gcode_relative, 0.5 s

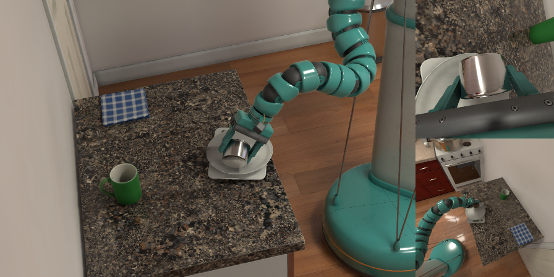R 696 -271 945, 54 -33 -78, 45 -67 59, 78. Camera 1805 508 2251, -58 -46 -67, -55 83 -9

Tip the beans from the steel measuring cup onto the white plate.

G91 G1 X-4.8 Y-11.0 Z2.4 A5.1 B-12.7 C-11.2 S68.1
